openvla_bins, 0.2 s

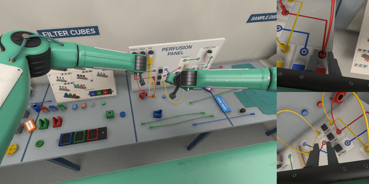R 185 -61 764, -16 -2 99, -93 -34 -16, 18. L -22 -147 772, -11 -11 99, -99 12 -10, 22. Base. Camera 761, 0 -63 -78

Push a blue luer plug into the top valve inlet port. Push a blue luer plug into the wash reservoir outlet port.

139 140 120 125 143 144 52 129 131 119 128 126 125 52 128 128 128
